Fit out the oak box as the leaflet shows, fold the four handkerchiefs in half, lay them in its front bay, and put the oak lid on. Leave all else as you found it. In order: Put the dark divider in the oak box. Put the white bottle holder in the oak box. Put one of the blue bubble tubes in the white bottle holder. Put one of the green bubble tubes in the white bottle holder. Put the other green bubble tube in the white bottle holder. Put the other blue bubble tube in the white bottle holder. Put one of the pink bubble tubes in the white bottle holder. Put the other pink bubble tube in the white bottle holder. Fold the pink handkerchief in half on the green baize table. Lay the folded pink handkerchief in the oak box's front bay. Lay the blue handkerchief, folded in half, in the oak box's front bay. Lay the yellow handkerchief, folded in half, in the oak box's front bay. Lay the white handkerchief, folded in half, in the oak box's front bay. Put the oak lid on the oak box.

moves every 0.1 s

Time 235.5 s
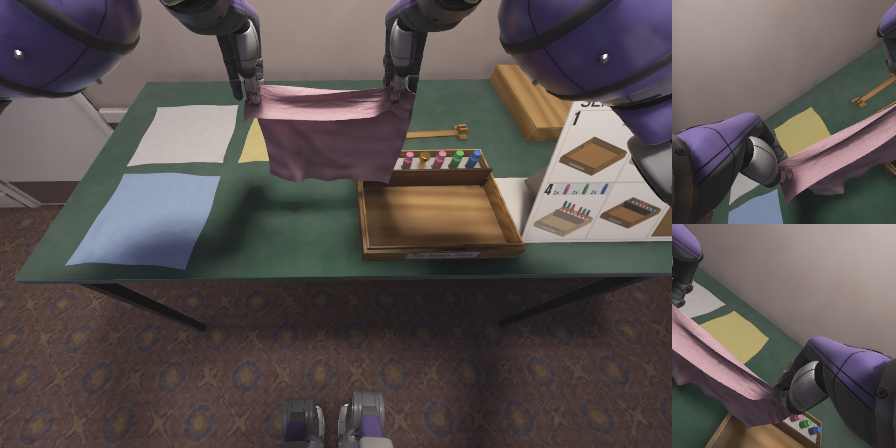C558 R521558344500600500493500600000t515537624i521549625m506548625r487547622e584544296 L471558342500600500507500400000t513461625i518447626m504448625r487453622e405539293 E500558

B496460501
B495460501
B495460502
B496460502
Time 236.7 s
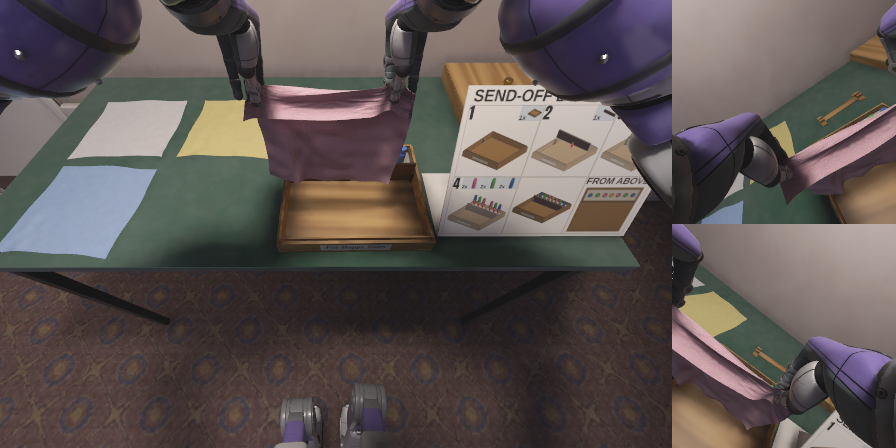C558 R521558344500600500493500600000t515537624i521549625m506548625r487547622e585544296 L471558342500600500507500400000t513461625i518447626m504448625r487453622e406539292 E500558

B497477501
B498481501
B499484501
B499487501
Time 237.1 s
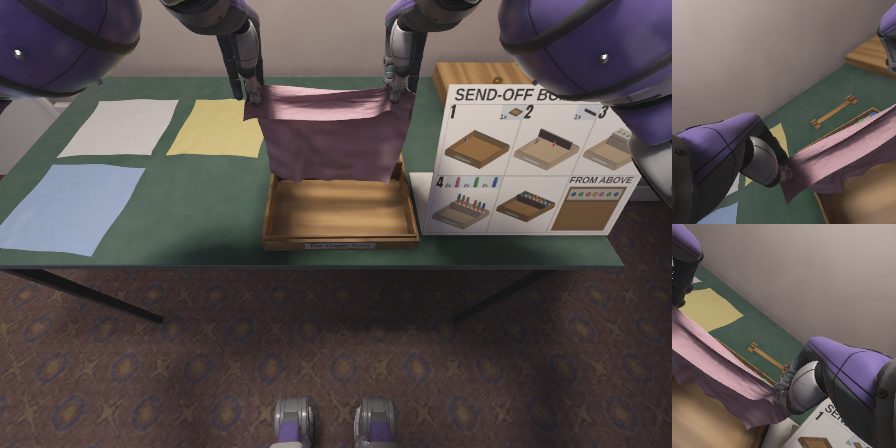C558 R521558344500600500493500600000t515537624i521549625m506548625r487547622e585544296 L471558342500600500507500400000t513461625i518447626m504448625r487453622e407539292 E500558

B499490500
B499494500
hold
hold
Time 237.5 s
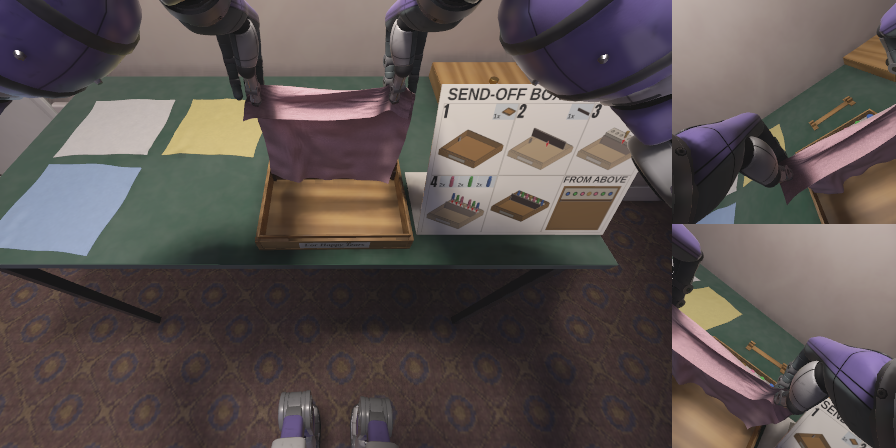C558 R521558344500600500493500600000t515537624i521549625m506548625r487547622e586544296 L471558342500600500507500400000t513461625i518447626m504448625r487453622e407539292 E500558

hold
hold
hold
hold
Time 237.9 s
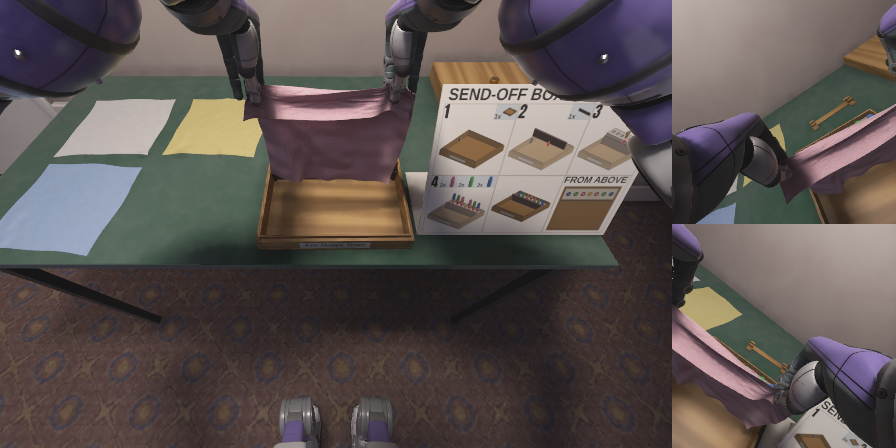C558 R521558344500600500493500600000t515537624i521549625m506548625r487547622e586544296 L471558342500600500507500400000t513461625i518447626m504448625r487453622e407539292 E500558

hold
R501504495 L501506496
R502509490500501500500 L502512492500501500500
R503514486500502500500 L502517488500502500500
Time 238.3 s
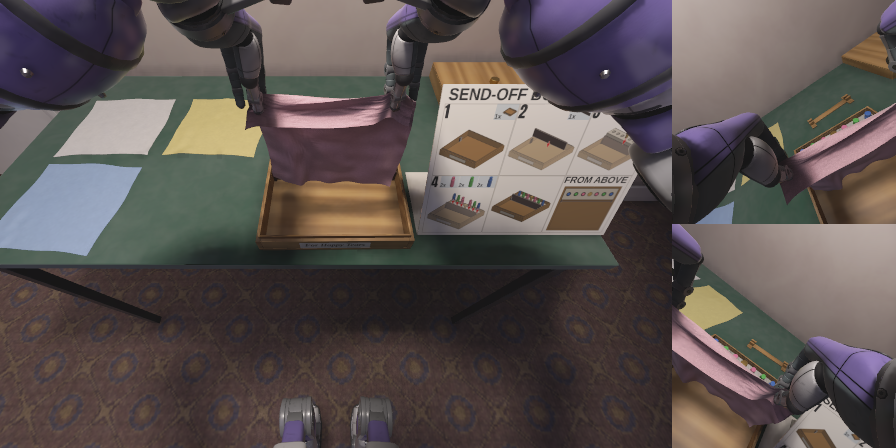C558 R521560341500600500494500600000t515537624i521549625m506548625r487547622e587545295 L471561340500600500506500400000t513461625i518447626m504448625r487453622e407541292 E500558

R503517483500502500500 L503520486500502500500
R504518481500502500500e512505491 L503522485500502500500
R504519481500503500500e514499491 L503523484500502500500
R504518482e511500492 L503523484500502500500
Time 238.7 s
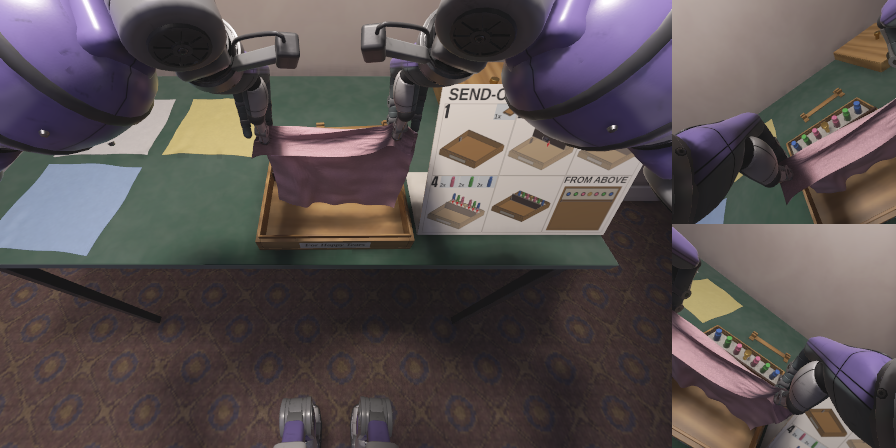C558 R523568333500600501497499600000t515537624i521549625m506548625r487547622e592547292 L473571333500600500503500400000t513461625i518447626m504448625r487453622e405546289 E500558

R503517483499502500500 L503522485500502500500
R502516487 L503520487
R501514491 L502518490500501500500
R501515493 L501517492
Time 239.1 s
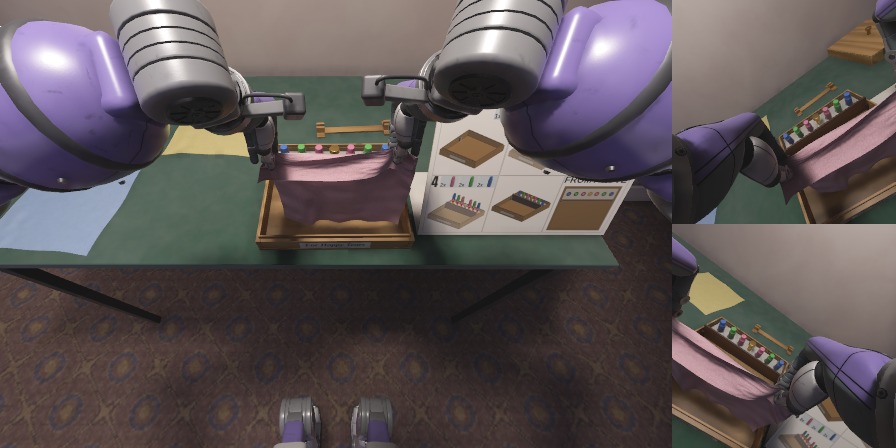C558 R524575328500600500499500600000t515537624i521549625m506548625r487547622e594550289 L474579328500600500501500400000t513461625i518447626m504448625r487453622e403550286 E500558

R501515494500500500500 L500516493
R500515495 L500515494
R500514497 L500515496
R500515500 L500516498
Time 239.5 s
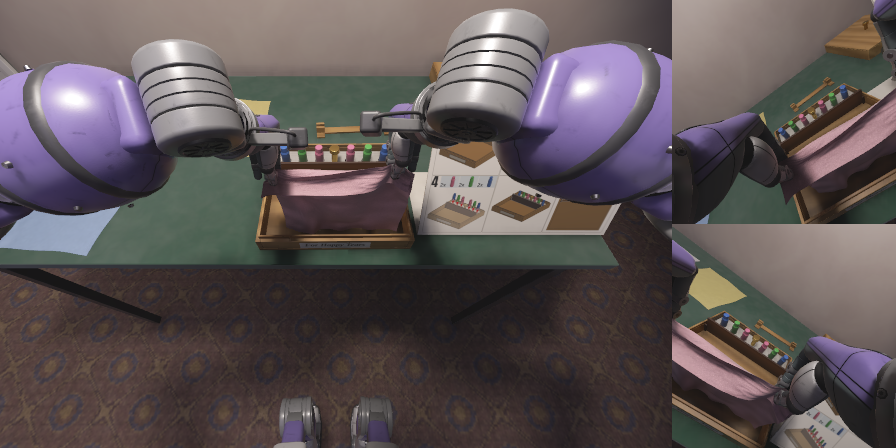C558 R524580326500600500499500600000t515537624i521549625m506548625r487547622e595554287 L474584326500600500501500400000t513461625i518447626m504448625r487453622e402554284 E500558

R500515505 L500516501e498503496
R500516509 L499516506
R500515513 L499515511
R500515514 L500515514
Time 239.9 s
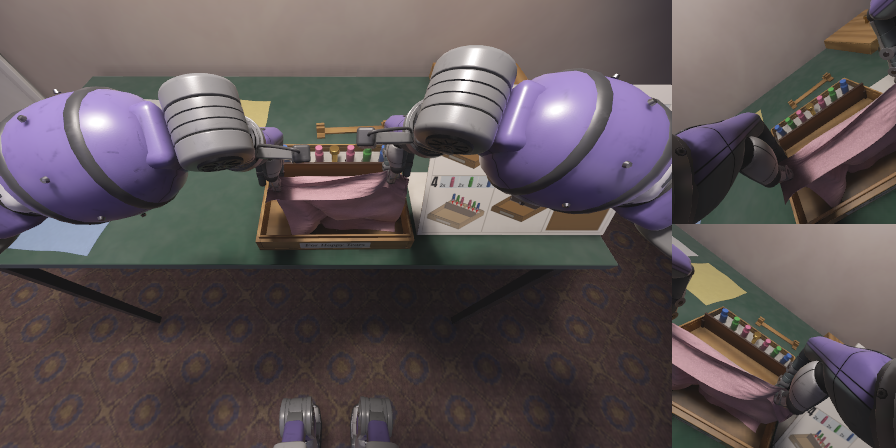C558 R524588331500600500499500600000t515537624i521549625m506548625r487547622e595557286 L474592329500600500501500400000t513461625i518447626m504448625r487453622e402556283 E500558

R500513514 L500514515
R500513514 L500515515
R500514514 L500515514
R500515514 L500515514
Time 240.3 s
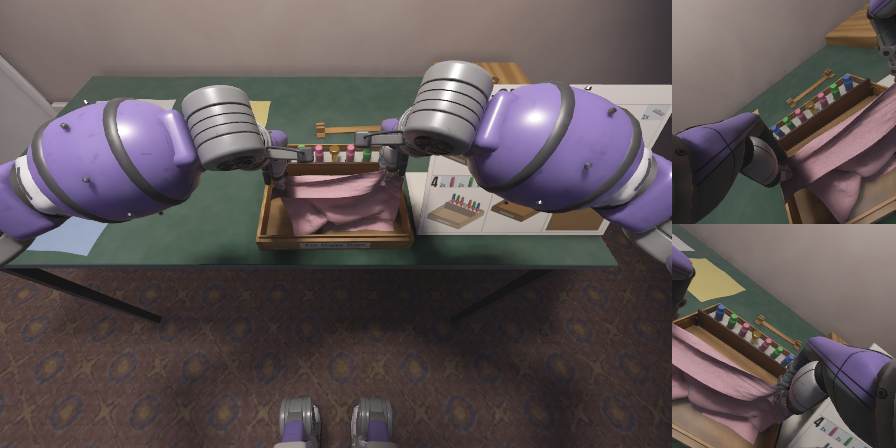C558 R524594337500600500499500600000t515537624i521549625m506548625r487547622e594559285 L474599335500600500501500400000t513461625i518447626m504448625r487453622e404559283 E500558

R500514514 L499514514
R500513514 L499514514
R500513514 L500514514
R500514514 L500514515
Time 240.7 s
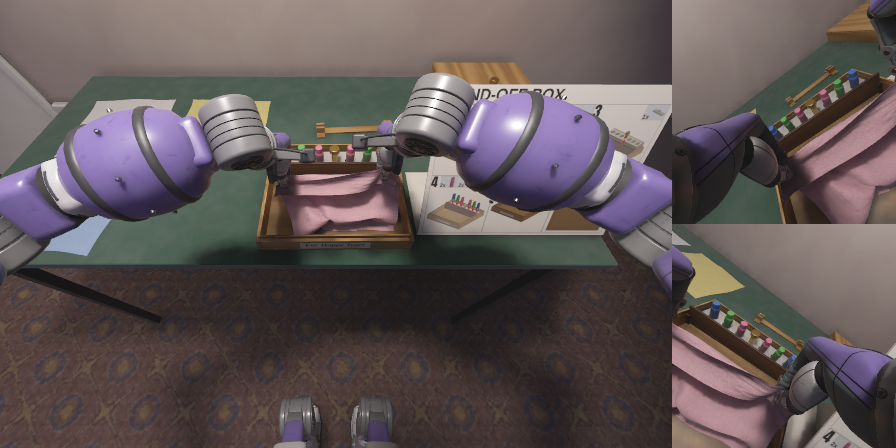C558 R523600343500600500499500600000t515537624i521549625m506548625r487547622e592561286 L474604341500600500501500400000t513461625i518447626m504448625r487453622e405561283 E500558

R501514514 L500515515
R500514514 L499515515
R500514514 L499514514
R500514514 L500514514
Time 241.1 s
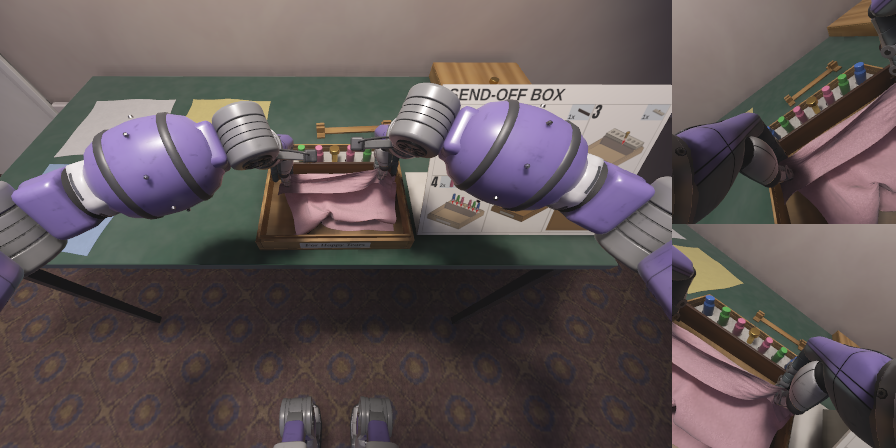C558 R523606349500600500499500600000t515537624i521549625m506548625r487547622e590563286 L474611348500600500501500400000t513461625i518447626m504448625r487453622e408563284 E500558

R500514513 L500515514e506502504
R500514513 L499515514
R500513513 L499513514
R500510511 L500511512
